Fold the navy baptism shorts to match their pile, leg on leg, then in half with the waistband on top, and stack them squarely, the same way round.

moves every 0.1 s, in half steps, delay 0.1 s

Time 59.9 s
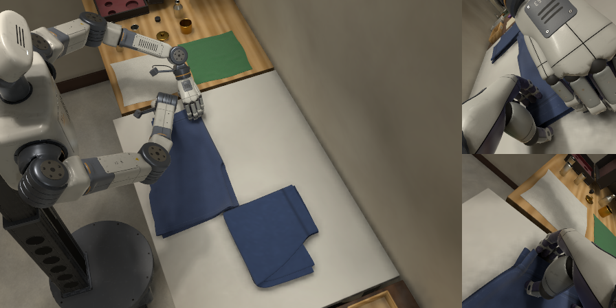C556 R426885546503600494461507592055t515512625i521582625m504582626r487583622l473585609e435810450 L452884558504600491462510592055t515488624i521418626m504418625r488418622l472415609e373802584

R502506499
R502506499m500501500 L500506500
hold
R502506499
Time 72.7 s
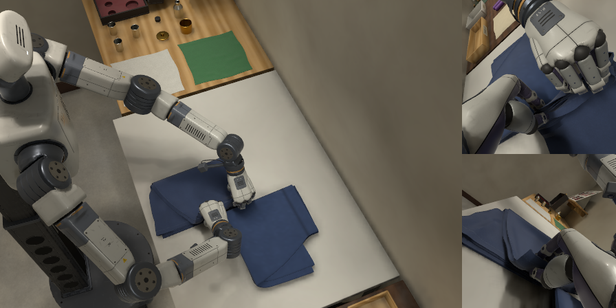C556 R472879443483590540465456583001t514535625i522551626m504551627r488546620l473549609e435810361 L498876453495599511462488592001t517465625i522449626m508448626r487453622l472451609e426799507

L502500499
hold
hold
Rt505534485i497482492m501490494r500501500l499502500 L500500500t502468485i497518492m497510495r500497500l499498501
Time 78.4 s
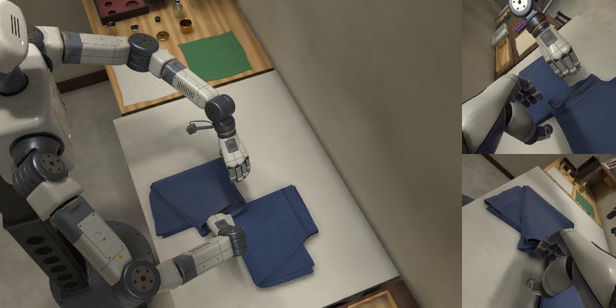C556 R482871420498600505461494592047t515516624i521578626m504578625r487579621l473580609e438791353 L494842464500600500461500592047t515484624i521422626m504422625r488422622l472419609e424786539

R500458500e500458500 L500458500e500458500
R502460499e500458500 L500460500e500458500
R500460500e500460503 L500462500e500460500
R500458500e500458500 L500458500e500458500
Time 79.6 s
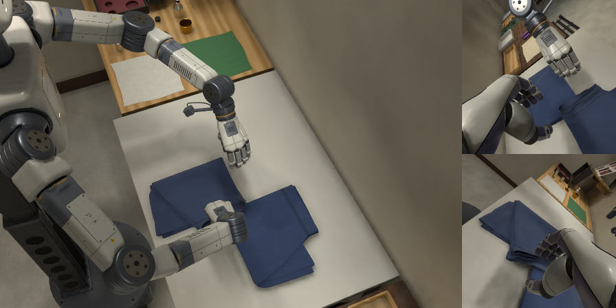C556 R482851420498600505461494592047t515516624i521578626m504578625r487579621l473580609e438769353 L493823464500600500461500592047t515484624i521422626m504422625r488422622l472419609e424764538

hold
hold
R494502505500506500500t500495500i500505500m500505500r500505500l500504500 L498504504t500505500i500495500m500495500r500494500l500496500
R488504511500514500500 L498510507
R484506515500520500500 L494514509l500497500
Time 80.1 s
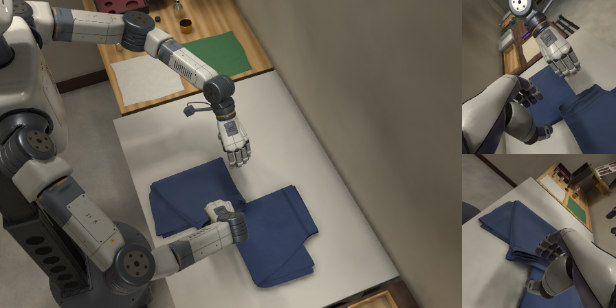C556 R482851420498600505462494592049t515515624i521579626m504579625r487580622l473582609e438769353 L493823464500600500461500592049t515485624i521421626m504421625r488421622l472418609e424764539

R482504516502522499500l500502500 L494514509497500500500l500499500
R481506517502524499500 L494516512
R477506520502524499500 L494518512
R477508520500526500500 L493518513499498498500
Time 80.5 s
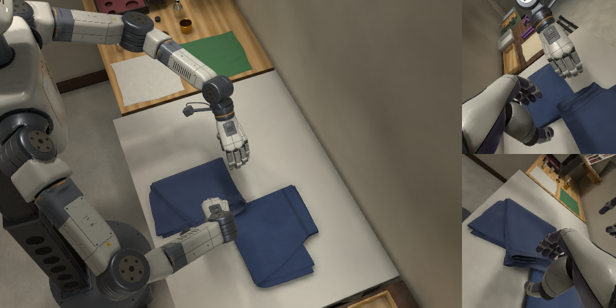C556 R478852424499600506476494597056t515511624i521582626m504583625r487583621l472585609e435768350 L492826466500600499461501592057t515489624i521417625m504417625r488416622l472415609e423766540

R476508521500528500500 L493520513
R475508524500530497500 L493520513499500498500
R474508525500530497500 L492522516
R474508525502532499500 L492522516497500500500
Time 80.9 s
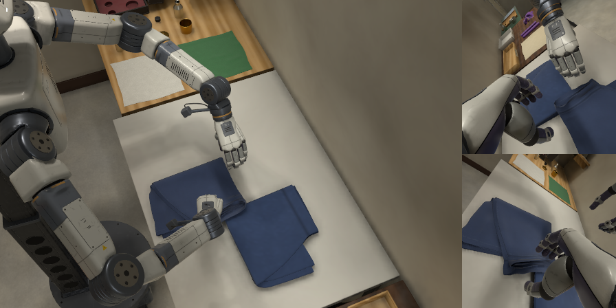C556 R474854428501600506496494600056t515511624i521582626m504583625r487583621l472586609e432768347 L491830469501600498461502592057t515489624i521417626m504417625r488416622l472415609e421768543

R472508526502532499500 L492522516
R471510527502534499500 L492524516497500500500
R469510529502534499500 L491526517
R467510530502536499500 L491526517
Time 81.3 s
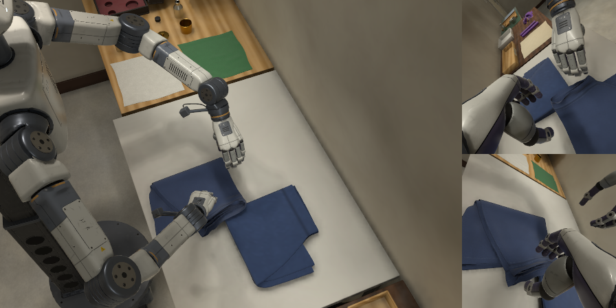C556 R468856433503600506519494598056t515511624i521582626m504583625r487583621l472586609e430767345 L489834472502600497461503592057t515489624i521417626m504417625r488416622l472415609e418771545

R469508531503536498500 L491524517497500500500
R469510531503538498500 L491526517
R469510531502538499500 L490526520499498498500
R469510531500540497500 L489528518499498498500
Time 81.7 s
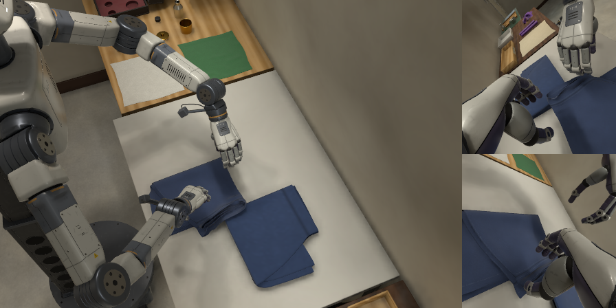C556 R462858440506600506542492590056t515511624i521582626m504583625r487583621l472586609e421777345 L487840475502600495461505592057t515489624i521417625m504417625r488416622l472415609e415774547

R470510530500540497500 L489528518497500500500
R469512529500540497500 L492528519497500500500
R467512530500538497500 L490528520499500498500
R469512531500538497500 L491526517499500498500e487508510
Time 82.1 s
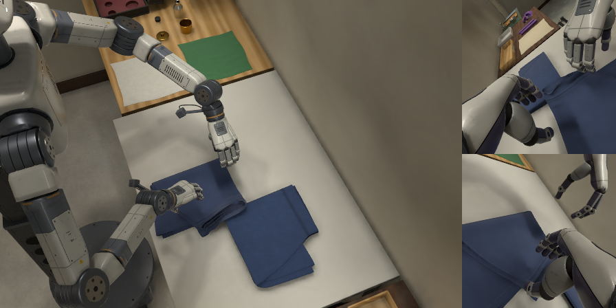C556 R455860446508600505565491575056t515511624i521582626m504583625r487583621l472586609e405792351 L485845479502600494460507591057t515489624i521417626m504417625r488416622l472415609e412778549

R467512533500540497500 L491526517497500500500e486510508
R469512531500538497500 L492528519497500500500e485512507
R469512531502538499500 L490528520497500500500e485514507
R469510531502538499500 L490526520e485512507
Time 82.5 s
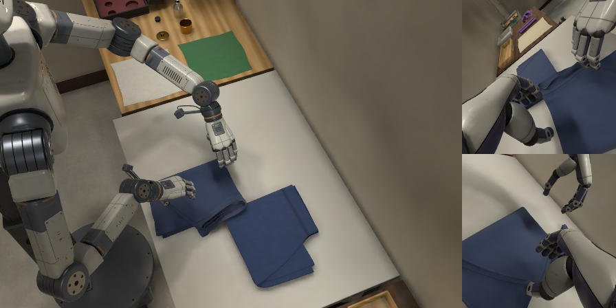C556 R449862452511599504583489554056t515511624i521582626m504583625r487583621l472586609e388804362 L483851483503600492460508591057t515489624i521417625m504417625r488416622l472415609e409780550

R467510530499536498500 L491526517499500498500e485514504
R467510530499536498500 L492526516499500498500e484514502
R470510530500536497500 L491526517497500500500e486512501
R470510530502534499500 L491526517497500500500
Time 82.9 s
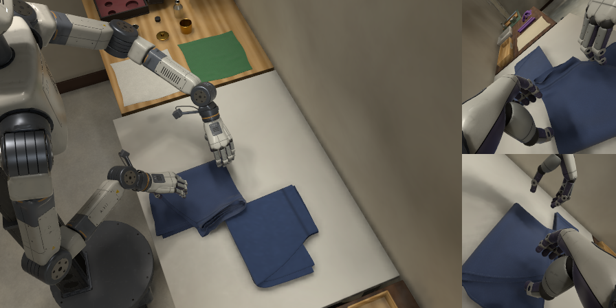C556 R443864458512599501594488531056t515511624i521582626m504583625r487583621l472586609e373810376 L482856486504600491460510591057t515489624i521417625m504417625r488416622l472415609e406783551

R472510529500532500500e469508559 L492524516
R473510528500532500500e490510546 L491524514499498498500
R475508527500532497500e500510540 L492522516499498498500
R475508524500530497500e505508539 L494522515
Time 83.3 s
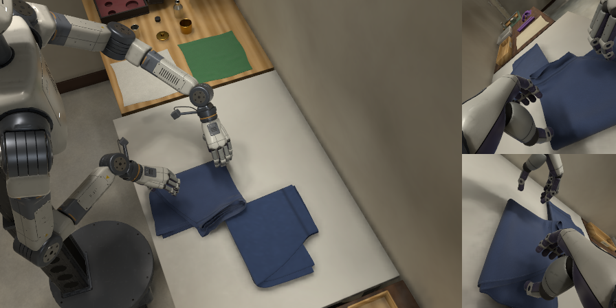C556 R437866463513599499599488507056t515511624i521582626m504583625r487583621l472586609e366812389 L480861490505599490460511591057t515489624i521417625m504417625r488416622l472415609e403785551

R477508523502528499500e506506538 L493520513497500500500
R477508523500526500500e497504542 L493518510
R479508521500526500500e488502547 L493518513
R480506520500524500500 L494518512
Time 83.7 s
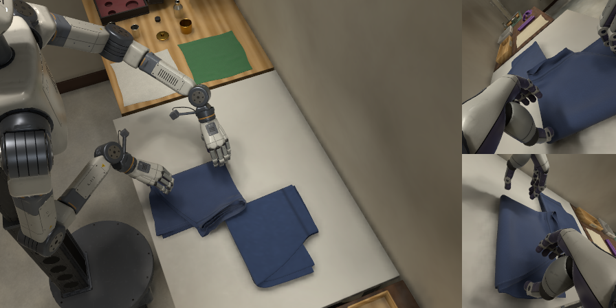C556 R432868468514599497598486487056t515511624i521582626m504583625r487583621l472586609e366813397 L478865492505599488460513591057t515489624i521417625m504417625r488416622l472415609e401787551

R482506519500522500500 L494516512499500498500
R483506518500520500500e492498536 L496514508
R485506514502518499500e501500527 L496512508
R493504508e504500515 L498508504
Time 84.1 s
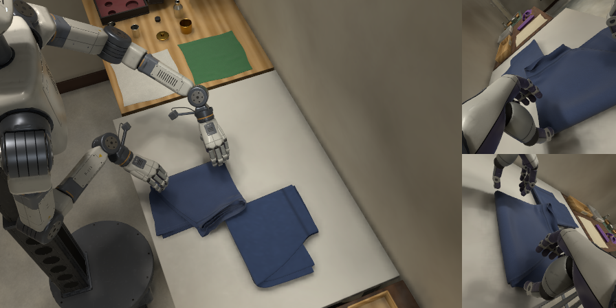C556 R428869472513599495595486471056t515511624i521582626m504583625r487583621l472586609e363813406 L477868495506599488460514590057t515489624i521417626m504417625r488416622l472415609e399789551

R497502502500504500500e502500506 L498504501
hold
hold
hold
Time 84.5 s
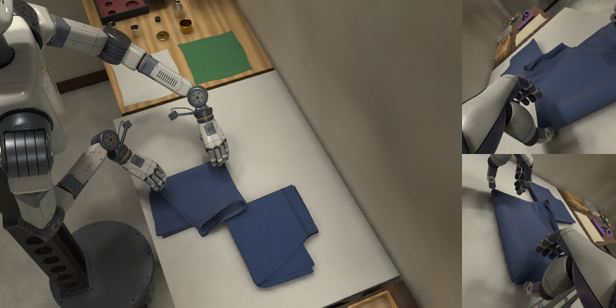C556 R427870473513599495593486467056t515511624i521582626m504583625r487583621l472586609e363813408 L477870495506599488460514590057t515489624i521417625m504417625r488416622l472415609e399789550

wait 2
R501500502e538508484
Re578514471
Re601514468
R502500499e603506474
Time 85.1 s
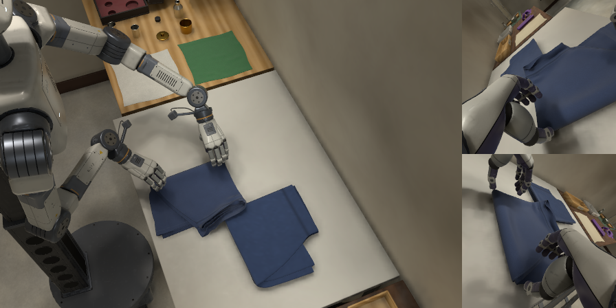C556 R427870473514599495593485467056t515511624i521582626m504583625r487583621l472586609e371815405 L477869495506599488460514590057t515489624i521417625m504417625r488416622l472415609e399789550

Re602500482
Re603494489
Re600488496
Re598482503
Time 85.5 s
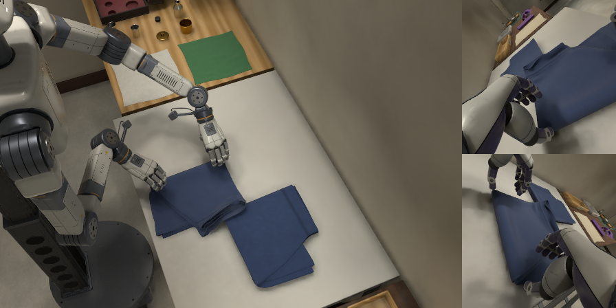C556 R427870473514599495593485467056t515511624i521582626m504583625r487583621l472586609e391815401 L477870495506599488460514590057t515489624i521417626m504417625r488416622l472415609e399789550

Re596478510
Re592474518
Re588470523
R501500502500502503500e575470526
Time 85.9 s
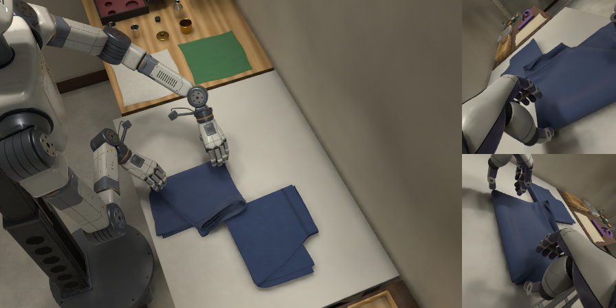C556 R427870473514599495593485467056t515511624i521582626m504583625r487583621l472586609e410811403 L477870495506599488460514590057t515489624i521417626m504417625r488416622l472415609e399789550

R502500503500508503500e540482522 L500506500
R505500506500512503500 L500512500
R506504508500516500500 L500516500498500501500
R507508510500520500500 L502516499
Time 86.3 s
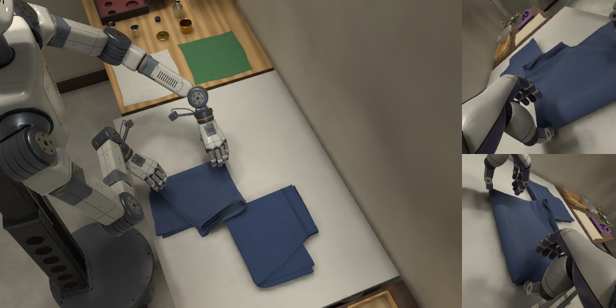C556 R428870473513599494592486463056t515511624i521582626m504583625r487583621l472586609e419807408 L477871495506599488460514590057t515489624i521417626m504417625r488416622l472415609e399790549

R508510511500522500500 L502520499
R510514510500524500500 L502522499
R510518507500526500500 L503524500
R509520506500526500500 L502524499
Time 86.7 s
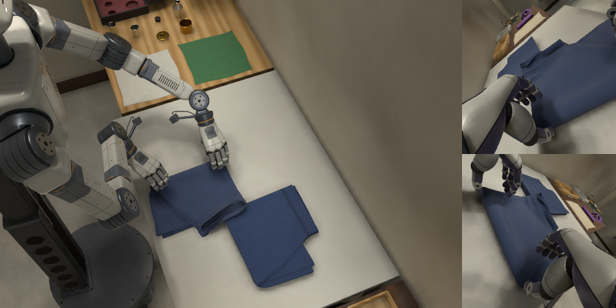C556 R429872475512599493585486449056t515511624i521582626m504583625r487583621l472586609e416809413 L477875495505599487460514590057t515489624i521417625m504417625r488416622l472415609e400791546

R508520504500524500500 L502524499
R508524504500520500500 L502522499
R507528502500514500500 L502520499
R506532501500510500500e493500518 L502518499
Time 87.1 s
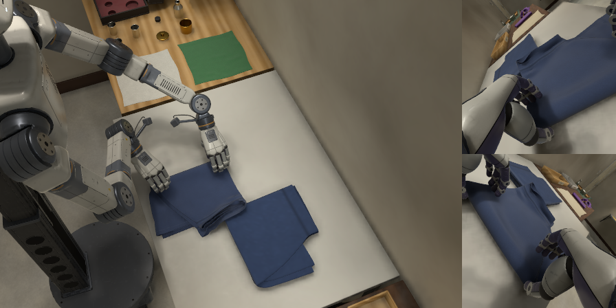C556 R431876476510599491575486436056t515511624i521582626m504583625r487583621l472586609e412809418 L477879495505599487460514590057t515489624i521417625m504417625r488416622l472415609e401793541

R504530499502508499500e497498515 L502516499
R504526499500506500500 L502512499
R502516499 L500508500
hold
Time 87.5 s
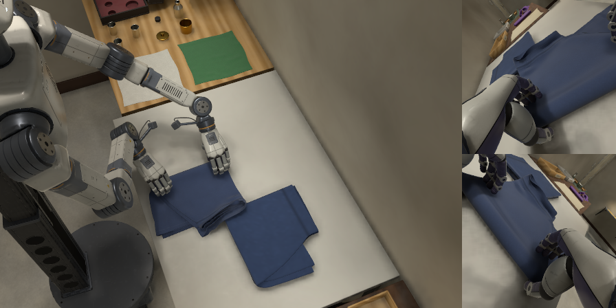C556 R432882476510599490571486431056t515511624i521582626m504583625r487583621l472586609e411809421 L478883494505599487460514590057t515489624i521417625m504417625r488416622l472415609e402793537

L500500500
hold
hold
L500502500
R500504500 L500504500
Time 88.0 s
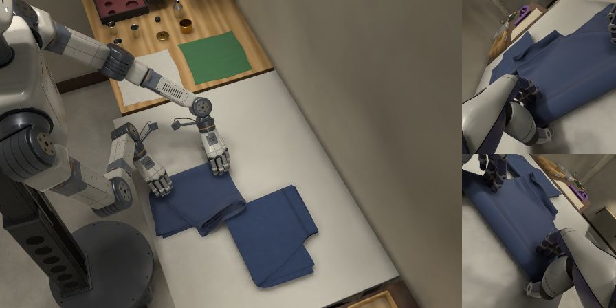C556 R432883476510599490571486431056t515511624i521582626m504583625r487583621l472586609e410809422 L478883495505599487460514590057t515489624i521417626m504417625r488416622l472415609e402793536

R500506500 L500506500
R500506500 L502506499
R502506499 L500506497
R502506499 L500506497
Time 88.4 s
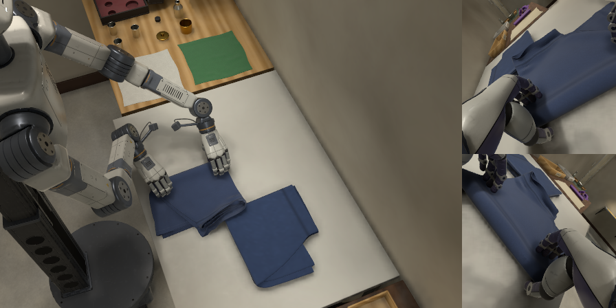C556 R432884476510599490571486431056t515511624i521582626m504583625r487583621l472586609e410809422 L478884494505599487460514590057t515489624i521417625m504417625r488416622l472415609e403794535

R502506499
L498506501
Ri500501500
R502506499500500500500
Rt500499500
